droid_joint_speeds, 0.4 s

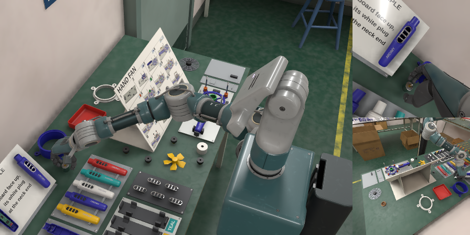R joints 64 29 -86 61 45 -44 50, 706 -146 778, 0 0 -100, 100 0 0, 36, tips 15 21 125, 24 72 126, 6 72 125, -10 40 66, -22 39 59. Torso joints 712. Base. Camera 79 574 1963, 21 -66 -72, -94 -35 5

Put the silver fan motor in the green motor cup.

[0.00, 0.00, 0.00, 0.00, 0.00, 0.00, 0.00, 0.73, 0.000, 0.014, 0.002, 0.000, -0.013, 0.000, 0.000, -0.010, 0.000, 0.000, 0.000, 0.000, 0.000, 0.000, 0.000, 0.000, 0.000, 0.000, 0.000]
